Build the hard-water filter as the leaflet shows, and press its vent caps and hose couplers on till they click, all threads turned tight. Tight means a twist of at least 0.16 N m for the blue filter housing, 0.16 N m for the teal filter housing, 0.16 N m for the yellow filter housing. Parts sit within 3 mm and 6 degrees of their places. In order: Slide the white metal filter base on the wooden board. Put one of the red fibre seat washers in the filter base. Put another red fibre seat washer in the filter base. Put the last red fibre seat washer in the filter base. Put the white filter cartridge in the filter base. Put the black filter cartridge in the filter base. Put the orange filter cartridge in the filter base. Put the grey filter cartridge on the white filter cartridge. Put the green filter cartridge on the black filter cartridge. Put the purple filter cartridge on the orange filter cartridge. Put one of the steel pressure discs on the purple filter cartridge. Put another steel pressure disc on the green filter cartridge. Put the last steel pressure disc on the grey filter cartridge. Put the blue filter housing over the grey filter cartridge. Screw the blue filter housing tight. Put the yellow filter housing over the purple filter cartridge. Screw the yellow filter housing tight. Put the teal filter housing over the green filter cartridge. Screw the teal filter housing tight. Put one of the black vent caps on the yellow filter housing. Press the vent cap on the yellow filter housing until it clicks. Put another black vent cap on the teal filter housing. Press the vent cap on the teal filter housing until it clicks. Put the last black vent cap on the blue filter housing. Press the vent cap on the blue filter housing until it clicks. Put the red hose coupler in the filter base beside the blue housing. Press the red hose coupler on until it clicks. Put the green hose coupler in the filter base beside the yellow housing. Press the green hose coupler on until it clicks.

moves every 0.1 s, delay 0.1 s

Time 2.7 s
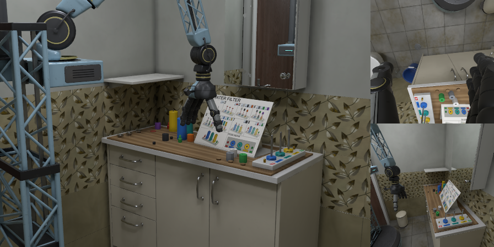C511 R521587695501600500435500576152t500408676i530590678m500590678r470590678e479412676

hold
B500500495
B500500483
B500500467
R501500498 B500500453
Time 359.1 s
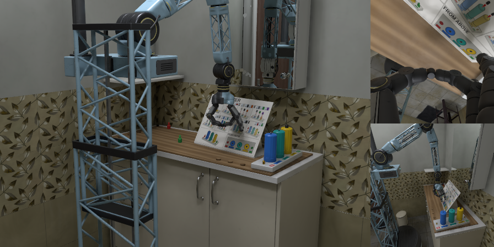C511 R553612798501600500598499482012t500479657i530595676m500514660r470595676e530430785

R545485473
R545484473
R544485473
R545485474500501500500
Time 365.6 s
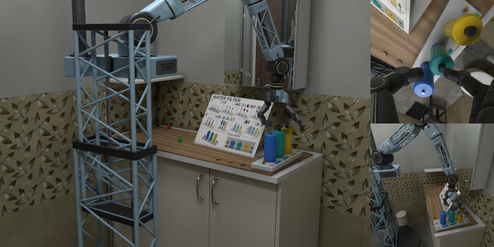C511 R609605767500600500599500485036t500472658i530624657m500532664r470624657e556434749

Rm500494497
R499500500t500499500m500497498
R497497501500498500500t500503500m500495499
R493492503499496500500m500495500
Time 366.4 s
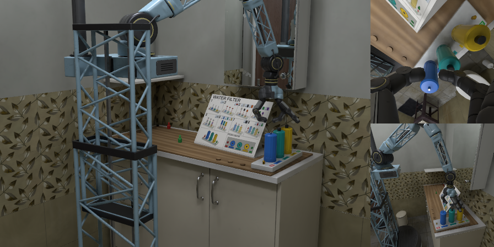C511 R602600770500600498600500499023t500475658i530625657m500521660r470625657e552429751

R468491512497486500500t500501500i500498501m500496499r500498501
R476494509498490500500t500501500i500500499m500501500r500500499
R487497504499495500500t500502500i500501499m500501500r500501499
hold
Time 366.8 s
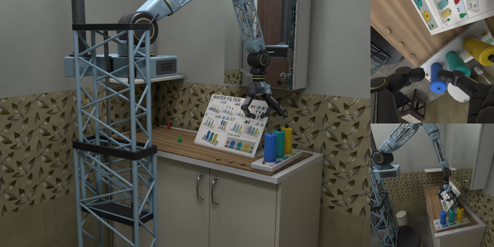C511 R590597774502600495598499517022t500475658i530623658m500520660r470623658e544423759

R500500500
hold
hold
hold
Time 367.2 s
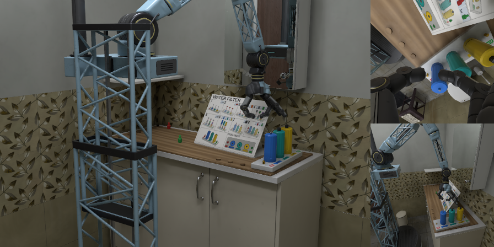C511 R589597774502600494598499517022t500476658i530625657m500521660r470625657e543423759

hold
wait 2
R500499500e499501497
Re497501496
Re496502497
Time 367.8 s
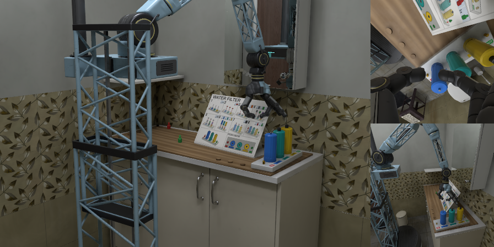C511 R589597774502600494599499517022t500476658i530625657m500521660r470625657e543423759

Re496502497
Re495503497
Re494503496
Re494504496
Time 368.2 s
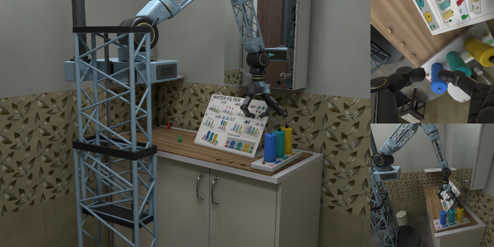C511 R589597774502600494598499517022t500476658i530625657m500521660r470625657e542424758

Re493504496
Re492505496
Re492505495
Re491506494
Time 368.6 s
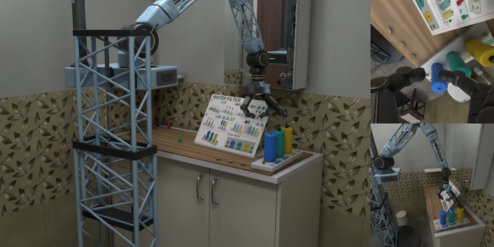C511 R589597774502600494598499517022t500476658i530625657m500521660r470625657e539425756

Re490506494
Re490507494
Re490507494
Re490508494
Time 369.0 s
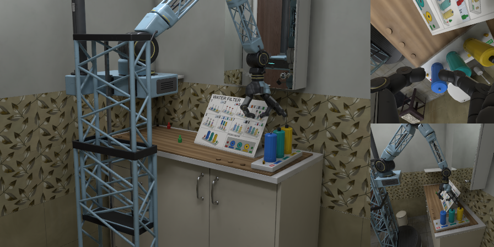C511 R589597774502600494598499517022t500476658i530625657m500521660r470625657e535428753

Re489508494
Re489509493
Re489509493
Re489509494
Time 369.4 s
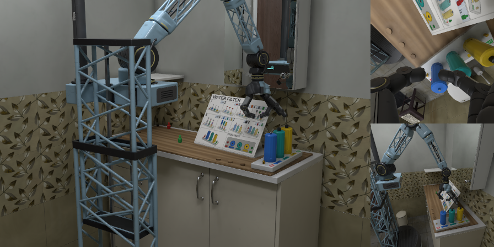C511 R589597774502600495598499517022t500476658i530625657m500521660r470625657e530431751

Re489509494
Re489510494
Re489511493
Re489511493
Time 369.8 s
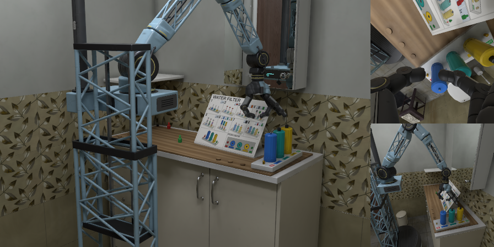C511 R589597774502600495598499517022t500476658i530625657m500521660r470625657e525435748

Re489511494
Re489511494
Re490512494
Re490512494
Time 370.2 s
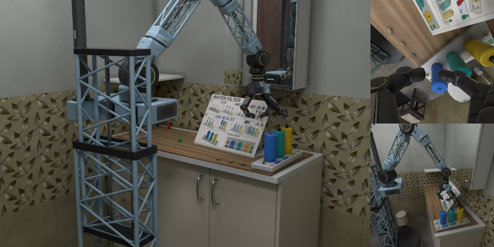C511 R589597774502600495598499517022t500476658i530625657m500521660r470625657e520439745

Re490512494
R501500501e490513494
Re490514494
Re489514494
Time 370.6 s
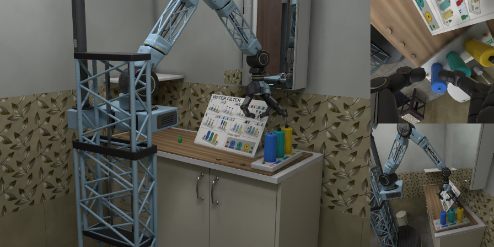C511 R589597774502600495598499517022t500476658i530625657m500521660r470625657e516444742

Re489514494
Re490514494
R500501500e490514495
Re490514495
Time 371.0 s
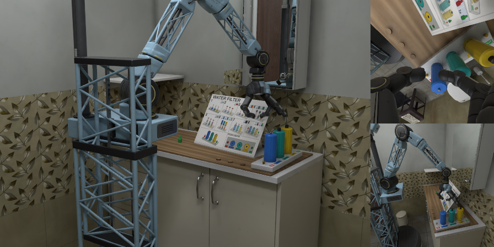C511 R589596774502600495598499517022t500476658i530625657m500521660r470625657e511450740

Re491513495
Re493511496
Re495509497
Re495509497
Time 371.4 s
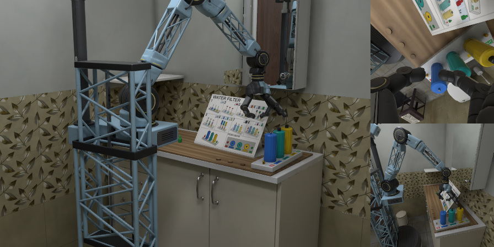C511 R589597774502600495598499517022t500476658i530625657m500521660r470625657e507455737

Re496508498
Re496507498
hold
Re498505499
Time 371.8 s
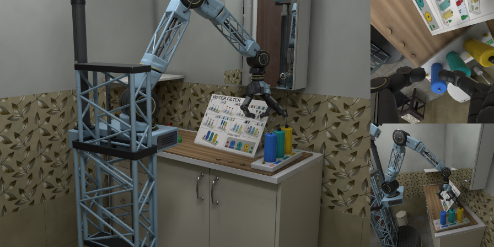C511 R589597774502600494598499517022t500476658i530625657m500521660r470625657e505459736

R500501500
hold
hold
hold
R497494501499497500500
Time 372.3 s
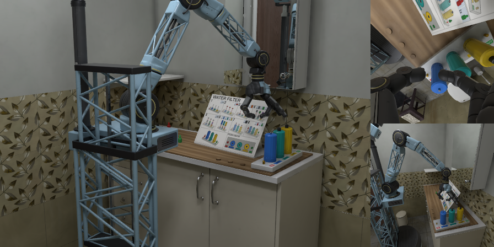C511 R589597774502600494598499517022t500476658i530625657m500521660r470625657e504460736

R492489503499494500500
R483488508498487499500
R474492513497480499500
R469497520496475498500
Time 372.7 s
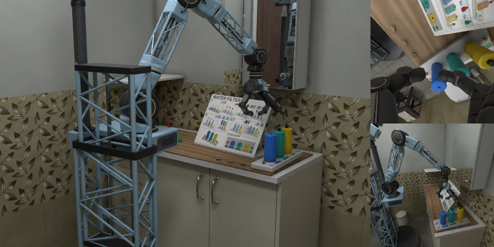C511 R586593776503600493596499527022t500476658i530625657m500521660r470625657e500458735

R468500524496472498500
R469503527495471497500
R470504529496471497500
R470505531496471497500
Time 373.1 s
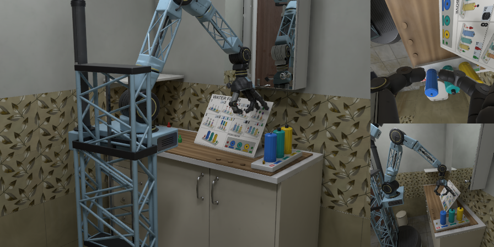C511 R573593785510599489578498562022t500476658i530625657m500521660r470625657e493455736

R470505531497471497500
R470506532498471496500
R470506533498471495500
R470507535498471495500
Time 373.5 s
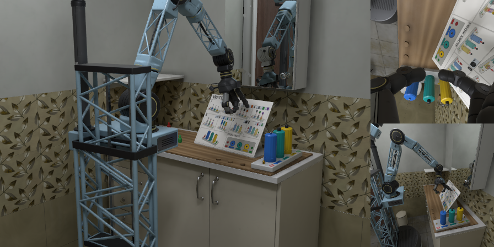C511 R560595799520598491545499589022t500476658i530625657m500521660r470625657e487454738

R471508538499471495500
R471509539500471496500
R471509541500471495500
R471510543501471495500
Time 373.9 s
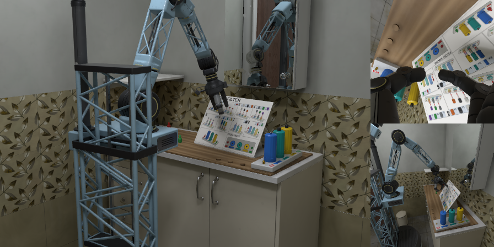C511 R548598815529596500503499600022t500476658i530625657m500521660r470625657e484454742

R472511544502472496500
R473512545502473496500e503507515
R473512546502474496500e504509517
R473512546503474496500e503509519
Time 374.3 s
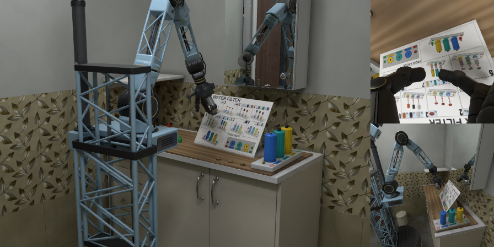C511 R536603834533593514462500593022t500476658i530625657m500521660r470625657e483456749

R473512545504475496500e503508520
R473512545504476497500e504509522
R473512546504476497500e504511523
R474512546504477498500e504513523
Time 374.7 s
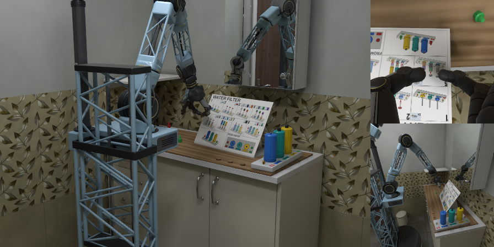C511 R524608854531591529431500573022t500476658i530625657m500521660r470625657e485460757

R474512545504478498500e506514523
R475512546504479498500e508515524
R476512547504479499500e511517525
R477512547505479499500e514520525
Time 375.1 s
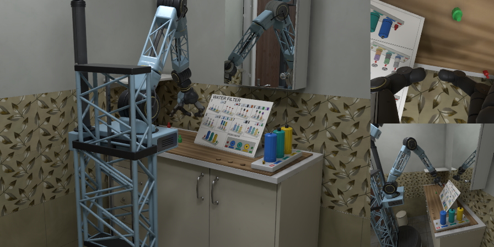C511 R512613874522588542411501546022t500476658i530625657m500521660r470625657e488466768

R477512547505480499500e519522524
R477511547505481500500e523525524
R476511547504482500500
R476511547504482500500
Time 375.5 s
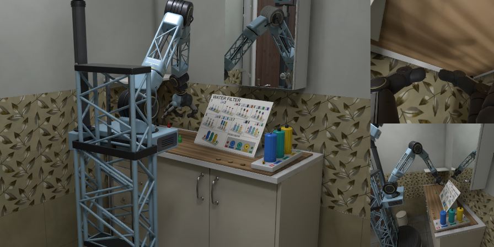C511 R501618894510585551402500518022t500476658i530625657m500521660r470625657e496476778

R476511547504483501500
R477510547504483501500
R477510546505484501500e529544522
R477511546505484501500e520544525
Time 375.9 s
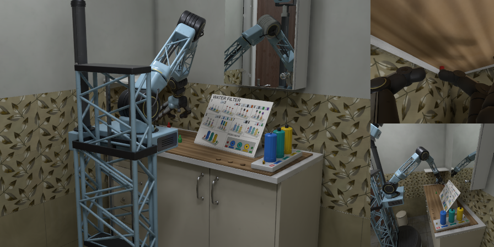C511 R490623914496583555400500492022t500476658i530625657m500521660r470625657e511492788

R476511547504484501500e516547527
R478511547503484502500e513549527
R479511545504485502500e508549526
R482509537504488501500e506544521
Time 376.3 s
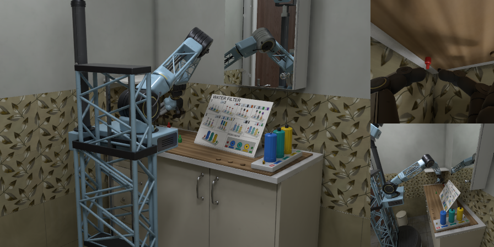C511 R479627933482581556405500469022t500476658i530625657m500521660r470625657e518512799

R487507526503492501500e507537515
R494504514502496501500e505522508
Re502507502
hold
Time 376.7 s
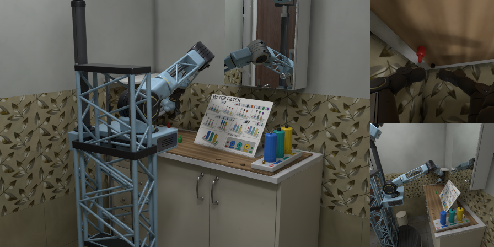C511 R473631945474579556410501457022t500476658i530625657m500521660r470625657e520527806

R501499499500500500500
hold
hold
R497499506500498501500
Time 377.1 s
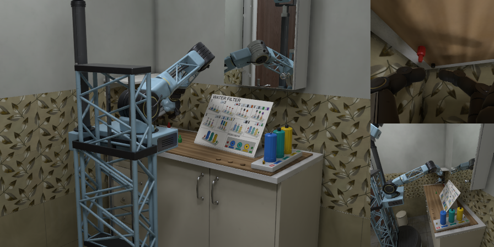C511 R473631945473578556410501456022t500476658i530625657m500521660r470625657e520527806

R494499514501496501500
R489505524501493501500
R484511532502490501500
R481518538502490501500
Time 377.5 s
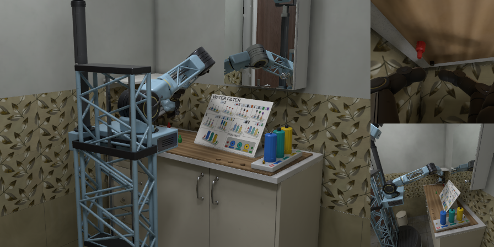C511 R470631951469578555413500451022t500476658i530625657m500521660r470625657e520535809

R481521538502490500500
R482518531501492500500
R487513522501495500500
R493506512
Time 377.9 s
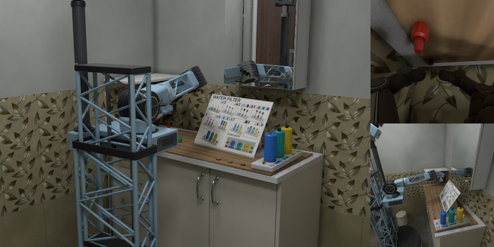C511 R462639966461577550421500439022t500476658i530625657m500521660r470625657e511558820

hold
hold
hold
R497505505
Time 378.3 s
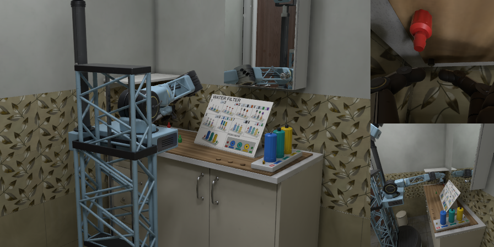C511 R461640969460577550422500438022t500476658i530625657m500521660r470625657e507562822

R494511510
R491516512
R492516510502500499500
R494514507503501498500
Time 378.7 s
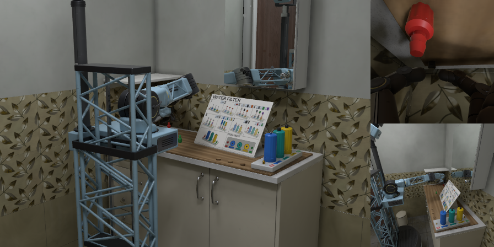C511 R458644972460577550422500437022t500476658i530625657m500521660r470625657e502567825

R496513505
R495512503
R496510502503500497500
Ri500494506
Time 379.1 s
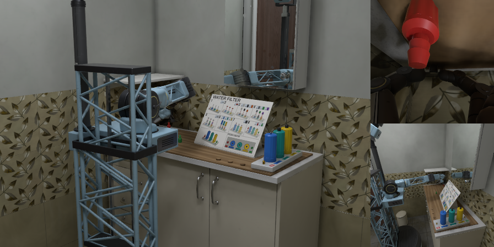C511 R458647974459576550422499437022t500476658i530630651m500521660r470625657e498571827

R495508502i500493507
R496508502i500492508
R496510503i500490509
R495513504i500488511
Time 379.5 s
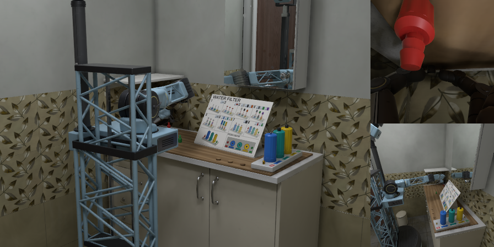C511 R457647973458577549422498437022t500476658i530631651m500521660r470625657e497572827

Ri500486512
Ri500487512
hold
Ri500484514
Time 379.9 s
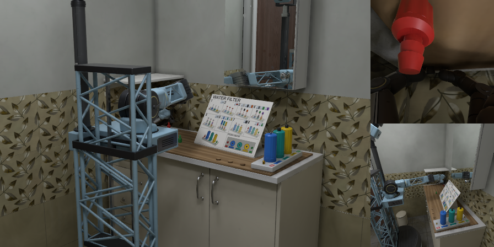C511 R456648973457577548423496436022t500476658i530630651m500521660r470625657e495573827

Rt500502500i500489510m500499500
R496511504508503492500t500505500i500493507m500495500
R497512505509504491500i500494506
R496513504t500504500i500493507m500495500
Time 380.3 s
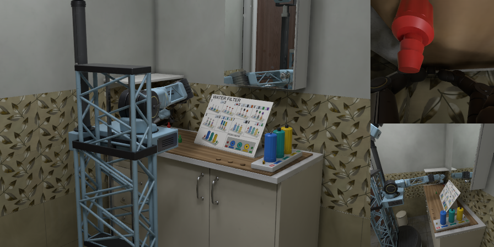C511 R456648974458577549422498437017t500478658i530632649m500519660r470625657e496573827

Rt500504500m500495500
Rt500500499m500498499r500499501
Rt500503497i500491509m500493496r500494505
Rt500506495m500489493r500493506
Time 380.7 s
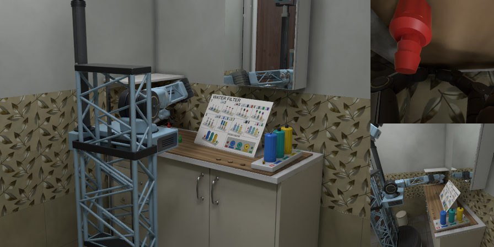C511 R456648974459577549422498438013t500480658i530633648m500516660r470624657e496572827

Rm500488493r500492506
Rt500508496m500488494r500492506
Rt500507497r500492506
Rr500492505
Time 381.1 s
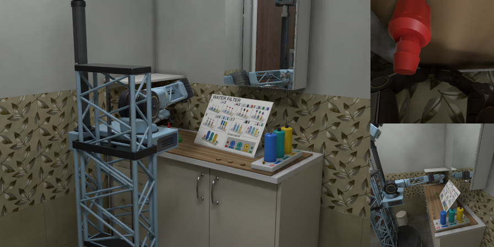C511 R456648973459577549422498438010t500481657i530633648m500515658r470615665e496572827

Rr500492505
R497511504r500492505
R498506501r500492505
R501499496508503493500r500492505
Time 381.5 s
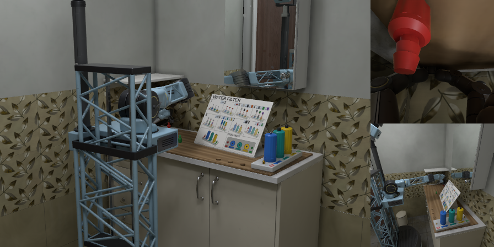C511 R456648973459577549422498438010t500481657i530633649m500515659r470605671e496572827

R505491486508504493500i500491509r500492504
R511483475506505494500
R516478464505506496500i500493507
R520475457503506497500i500493506r500498501
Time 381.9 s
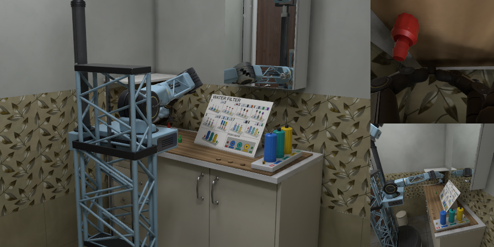C511 R459643966465576555418504442010t500481657i530625657m500515659r470596676e506559822

R522477453501507498500i500493506
R523480453500507499500i500492506
R522484452499507500500i500492506
R523487451499507500500i500492506
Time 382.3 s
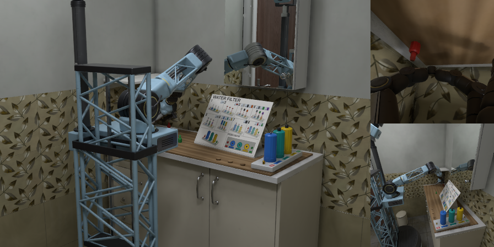C511 R468633947473575560413507452010t500481657i530616664m500515659r470595676e517531809

R524488451499507500500i500492505
R524489452499507500500i500492505
R525489452499508500500i500492505
R524489452498508500500i500492504
